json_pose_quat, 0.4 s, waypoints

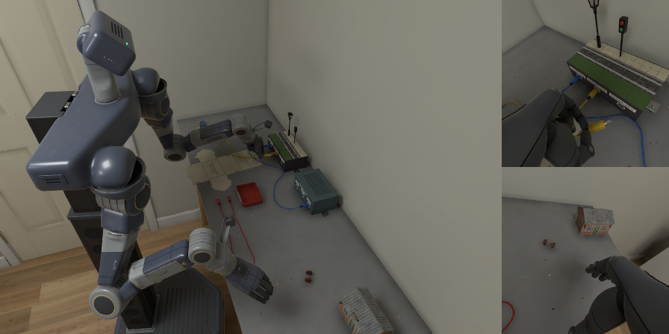R 378 -283 125, 3 27 -96, 90 -42 -9, 96, tips 15 -12 123, 21 106 124, 4 106 125, -13 107 122, -28 104 102. L 473 342 75, 29 -25 -92, -18 -96 20, 0, tips 17 -36 107, 19 -52 108, 7 -44 67, -10 -41 60, -21 -40 54. Base. Camera 355 -824 1020, 4 76 -65, 100 -7 -1
{"right": {"position": [0.378, -0.283, 0.125], "rotation": [0.109, -0.837, -0.528, -0.087], "gripper": 0.096, "thumb": [0.015, -0.012, 0.123], "index": [0.021, 0.106, 0.124], "middle": [0.004, 0.106, 0.125], "ring": [-0.013, 0.107, 0.122], "little": [-0.028, 0.104, 0.102]}, "left": {"position": [0.473, 0.342, 0.075], "rotation": [0.116, 0.978, -0.075, 0.158], "gripper": 0.000, "thumb": [0.017, -0.036, 0.107], "index": [0.019, -0.052, 0.108], "middle": [0.007, -0.044, 0.067], "ring": [-0.010, -0.041, 0.060], "little": [-0.021, -0.040, 0.054]}, "base": [0.000, 0.000, 0.000]}

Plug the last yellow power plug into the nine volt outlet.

{"right": {"rotation": [0.109, -0.838, -0.528, -0.086]}, "left": {"position": [0.486, 0.230, 0.057], "rotation": [0.124, 0.979, 0.063, 0.148], "gripper": 0.001, "thumb": [0.019, -0.044, 0.103], "index": [0.020, -0.045, 0.104], "middle": [0.007, -0.044, 0.066], "ring": [-0.010, -0.042, 0.059], "little": [-0.021, -0.041, 0.053]}}
